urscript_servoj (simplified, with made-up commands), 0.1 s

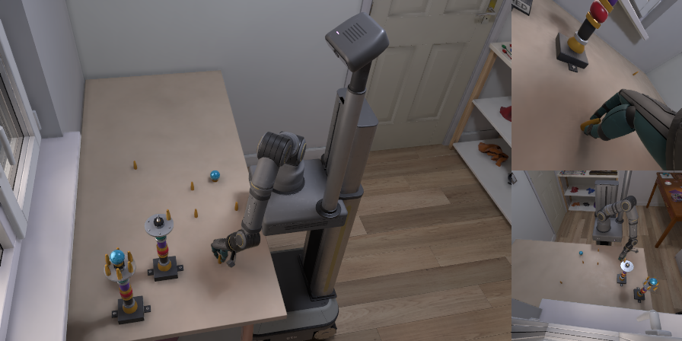R joints -60 43 -5 119 -54 41 153, 328 201 28, 0 0 -100, 68 -74 0, 2, tips 13 29 105, 13 50 106, 6 37 62. Torso joints 574. Base. Camera 467 1190 1453, -17 -69 -70, -98 19 5
servoj([-1.0430, 0.7551, -0.0849, 2.0853, -0.9471, 0.7192, 2.6632])
rq_move(248)
set_thumb([0.013, 0.029, 0.105])
set_index([0.013, 0.050, 0.106])
set_middle([0.006, 0.037, 0.062])
set_torso([0.574])
set_base([0.000, 0.000, 0.0000])

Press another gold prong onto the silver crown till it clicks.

servoj([-1.0433, 0.7560, -0.0852, 2.0850, -0.9471, 0.7185, 2.6636])
rq_move(255)
set_thumb([0.014, 0.040, 0.100])
set_index([0.015, 0.039, 0.101])
set_middle([0.006, 0.037, 0.059])
set_base([0.000, 0.000, -0.0001])
